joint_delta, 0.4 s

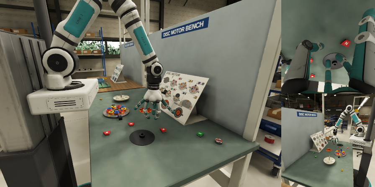R joints -4 27 126 -4 29 122, 465 24 73, -3 -3 -100, -42 -91 4, 47, tips 0 -32 147, 111 -36 131, 18 25 147, -18 25 146, -112 -36 129. Torso joints 762. Base. Camera 280 -595 389, 18 94 -28, 98 -19 -1

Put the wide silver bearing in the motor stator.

R609598321517575502501t500500500i502499498m500500500r500499500l500500500 B500500500
